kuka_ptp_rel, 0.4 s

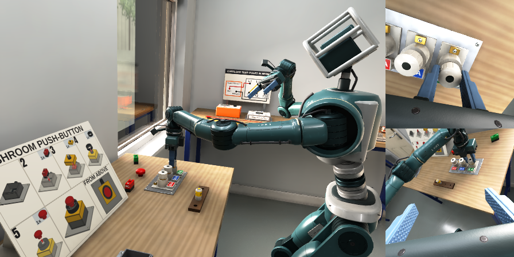R joints 69 45 -23 135 -86 85 45, 350 -88 357, 40 73 -56, 71 -63 -32, 110. L joints 79 18 -74 50 -106 93 49, 614 168 60, 0 0 -100, 32 -95 0, 33. Torso joints 389. Base. Camera 49 1149 506, 43 -87 -25, -89 -45 6

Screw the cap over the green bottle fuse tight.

L: PTP_REL {A1 1.15, A2 0.03, A3 -2.85, A4 -0.36, A5 2.49, A6 -1.07, A7 -47.75}
L: GRIP(24.3)
